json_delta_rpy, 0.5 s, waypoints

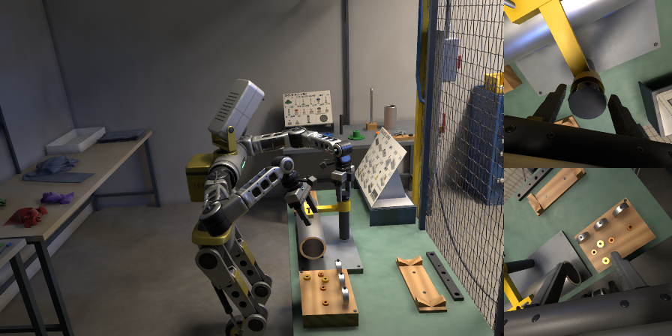R 392 -340 1099, 41 0 -91, -31 -94 -14, 68. L 526 -16 1020, 0 1 -100, 54 84 1, 65. Base. Camera 416 -1629 1775, -15 92 -35, 99 13 -10

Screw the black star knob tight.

{"left": {"position": {"x": -0.5, "y": -0.5, "z": -0.1}, "rotation": {"roll": -0.4, "pitch": -0.2, "yaw": 62.5}}, "base": {"forward": 0.1, "left": 0.0, "turn_left": 0.0}}
